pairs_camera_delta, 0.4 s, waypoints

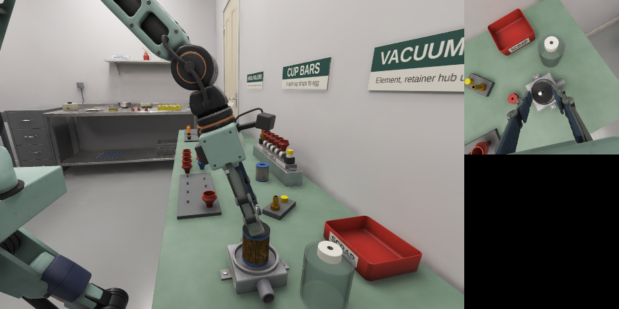R 41 116 428, 35 90 25, -5 28 -96, 50. Camera 366, 0 -96 -29

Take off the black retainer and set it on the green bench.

position x=+0 y=+3 z=+1 rotation rx=+0.1 ry=+0.0 rz=+0.1 grip=-40
